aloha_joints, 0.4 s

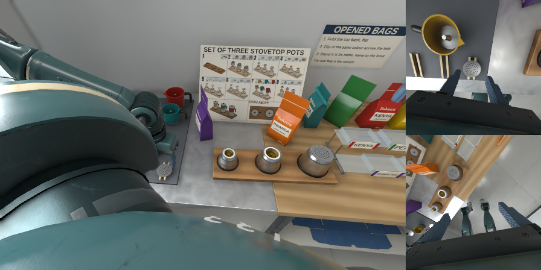R joints 121 17 -99 77 -62 97 -121, 477 -54 376, 0 0 -100, 0 -100 0, 110. L joints 37 105 -71 140 -110 59 74, 225 373 73, 2 0 -100, 52 -86 1, 58. Torso joints 390. Base. Head 45 47. Camera 86 56 538, 48 48 -73, 71 -71 0
[0.641, 1.826, -1.240, 2.441, -1.917, 1.026, 1.294, 0.53, 2.106, 0.296, -1.724, 1.341, -1.075, 1.698, -2.105, 1.00, 0.390, 0.000, 0.000, 0.000, 0.786, 0.819]

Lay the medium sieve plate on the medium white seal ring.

[0.631, 1.832, -1.256, 2.436, -1.933, 1.004, 1.296, 0.53, 2.106, 0.297, -1.724, 1.341, -1.075, 1.698, -2.105, 1.00, 0.390, 0.000, 0.000, 0.000, 0.785, 0.818]
